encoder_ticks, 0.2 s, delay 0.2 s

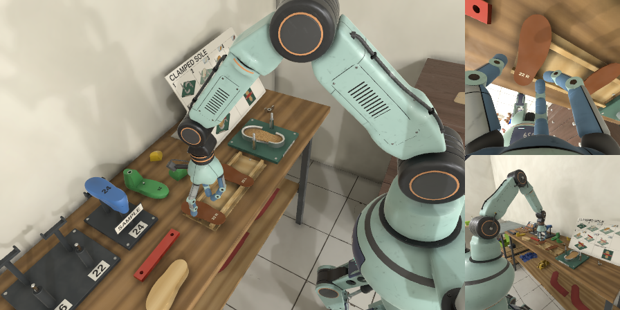R joints 6 31 106 1 36 108, 465 -48 67, 0 0 -100, -41 -91 0, 43, tips 0 -69 147, 9 5 147, -10 1 146. Torso joints 265. Base. Camera 221 534 801, 20 -70 -68, -98 -21 -7
2112,2396,3249,2061,2454,3276,43,0,-69,147,9,5,147,-10,1,146,265,0,0,2048

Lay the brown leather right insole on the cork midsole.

2114,2413,3248,2063,2438,3272,43,0,-69,147,9,5,147,-9,1,146,265,0,0,2048
